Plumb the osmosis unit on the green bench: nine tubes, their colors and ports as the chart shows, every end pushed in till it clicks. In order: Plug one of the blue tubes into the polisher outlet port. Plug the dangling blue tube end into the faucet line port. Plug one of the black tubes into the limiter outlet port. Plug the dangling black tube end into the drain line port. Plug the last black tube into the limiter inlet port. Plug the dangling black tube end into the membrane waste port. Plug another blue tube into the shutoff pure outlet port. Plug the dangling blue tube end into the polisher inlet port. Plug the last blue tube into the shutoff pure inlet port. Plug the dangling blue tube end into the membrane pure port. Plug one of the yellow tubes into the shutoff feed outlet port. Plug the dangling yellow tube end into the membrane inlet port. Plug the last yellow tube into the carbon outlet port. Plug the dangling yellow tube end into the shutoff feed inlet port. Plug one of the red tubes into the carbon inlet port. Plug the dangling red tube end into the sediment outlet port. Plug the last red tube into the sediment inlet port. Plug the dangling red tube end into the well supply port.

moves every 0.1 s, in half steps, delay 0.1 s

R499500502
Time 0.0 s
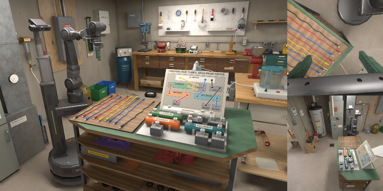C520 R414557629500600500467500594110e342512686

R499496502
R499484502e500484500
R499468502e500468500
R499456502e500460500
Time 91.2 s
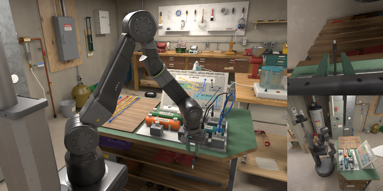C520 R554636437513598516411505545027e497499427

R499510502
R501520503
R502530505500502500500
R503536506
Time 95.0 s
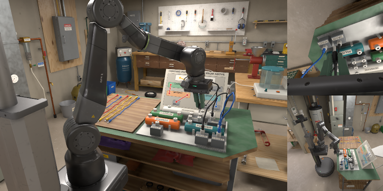C520 R563585452522597513424509564012e469487422

R535428560503528490500
R543456579505534487500
R552476592505540482500
R556490602506544481500
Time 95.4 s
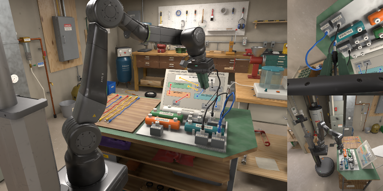C520 R572566467532594507442514580012e470488427

R558496605510546478500
R558498605514544475500
R558496605515542476500
R558498603516542475500
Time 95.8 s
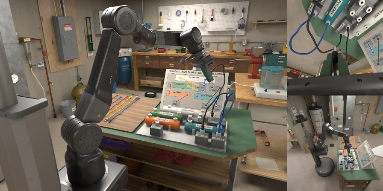C520 R583564487546589500470516594012e480495442

R554506596516540475500
R543524579516530479500
R532548559511522483500
R518576533508514490500
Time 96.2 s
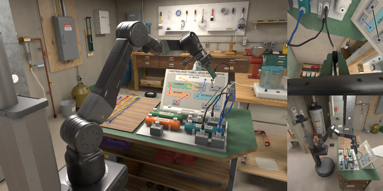C520 R597567511560579493505505600012e490508459

R507600516506506494500
R501610503
R496612498
R496600498
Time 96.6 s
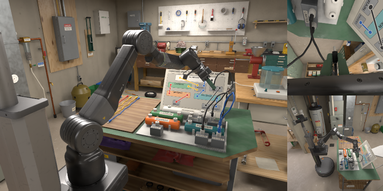C520 R600584516564576491512501599012e495515466

R496584498
R496560498
R496542498
R496526498
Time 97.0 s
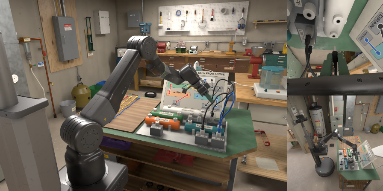C520 R600606516564576491512501599012e499521469

R498514499
R498504499
hold
hold
